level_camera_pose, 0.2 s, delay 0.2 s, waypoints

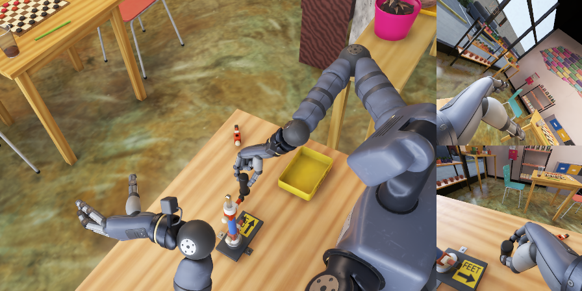R -17 992 702, -29 87 -41, -82 0 57, 12, tips 15 28 124, 16 65 125, 6 45 62, -10 42 56, -22 42 51. L -297 680 469, -51 4 86, 86 -2 51, 96, tips 15 12 123, 21 -106 124, 4 -106 125, -13 -107 122, -28 -104 102. Camera 1082, -7 76 65, 100 10 0
R496748425471587459418500557012t500500500i500500500m500500500r500500500l500500500 L426670367449504586586498551096t500500500i500500500m500500500r500500500l500500500

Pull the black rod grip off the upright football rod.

R496750425471587459418499557000t504536485i505466484r500499501l501499500
